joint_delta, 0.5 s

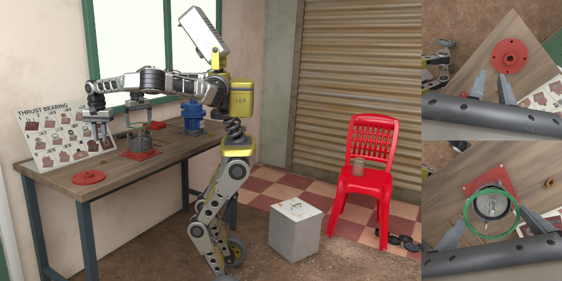R joints 89 10 -85 85 -91 94 -60, 439 16 164, -1 0 -100, 71 70 0, 107. L joints 115 50 -122 83 -72 80 -63, 500 330 182, 0 0 -100, 100 1 0, 24. Torso joints 403. Base. Camera -91 1579 591, 10 -95 -31, -99 -11 0

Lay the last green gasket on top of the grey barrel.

R472505480509470467504497 B500500500
